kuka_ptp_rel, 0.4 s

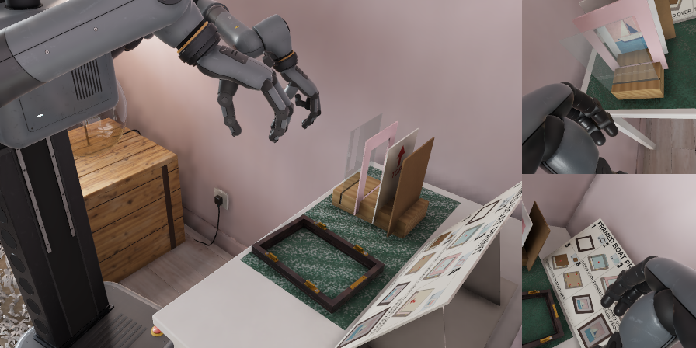R joints 83 56 -52 95 -106 72 -146, 589 -14 367, 11 6 -99, 91 40 12, 45, tips 17 16 124, 26 77 125, 6 78 125, -15 78 121. L joints -19 88 13 131 62 -72 66, 463 397 185, -15 -11 -98, -89 -42 18, 40, tips 17 -16 124, 26 -73 125, 6 -73 125, -13 -40 67. Torso joints 657. Base. Camera 907 -542 666, -42 73 -53, 86 51 2

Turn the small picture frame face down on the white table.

R: PTP_REL {A1 -0.23, A2 -0.14, A3 0.14, A4 -0.51, A5 0.51, A6 -0.46, A7 -0.98}
R: GRIP(40.9)
R: SET_thumb({thumb_x 0.1, thumb_y 3.6, thumb_z 0.0})
R: SET_index({index_x -0.4, index_y -1.4, index_z 0.0})
R: SET_middle({middle_x 0.0, middle_y -0.2, middle_z 0.0})
L: PTP_REL {A1 32.06, A2 -3.01, A3 -32.41, A4 -4.24, A5 -3.81, A6 -8.35, A7 14.57}
L: GRIP(32.8)
L: SET_thumb({thumb_x 0.1, thumb_y -3.3, thumb_z 0.1})
L: SET_index({index_x 0.6, index_y 1.7, index_z 0.1})
L: SET_middle({middle_x 0.0, middle_y -0.6, middle_z 0.0})
